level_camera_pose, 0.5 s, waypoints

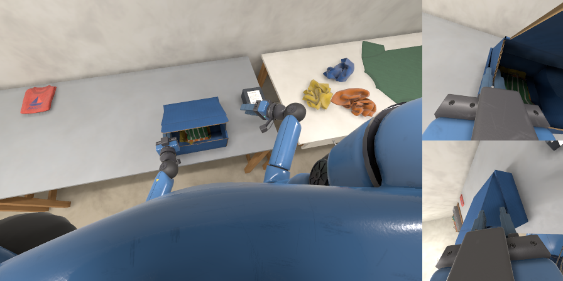R 162 672 454, -68 58 46, 64 77 -1, 33. L -215 748 374, -20 32 92, 97 -9 24, 7. Base. Camera 1734, 0 92 40, 100 0 0
R541668363432558546564577499033 L446687343480532592597491524007 B500500500

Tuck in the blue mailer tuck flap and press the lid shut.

R538662359416548526545587483033 L446687343480533592597491524005
